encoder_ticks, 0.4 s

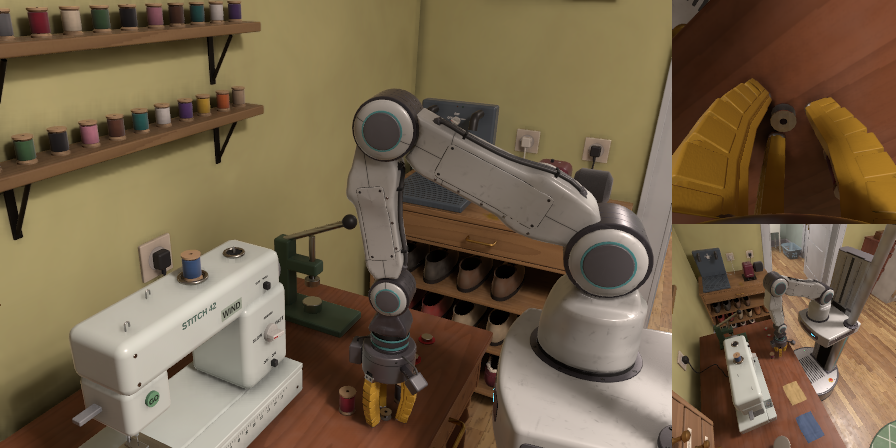R joints -1 59 132 -12 30, 350 6 7, 0 0 -100, 49 87 0, 35. Torso joints 535. Camera 158 804 702, 31 -87 -38, -94 -34 1
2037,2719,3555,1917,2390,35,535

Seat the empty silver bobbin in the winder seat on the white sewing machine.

2038,2722,3553,1915,2389,15,535
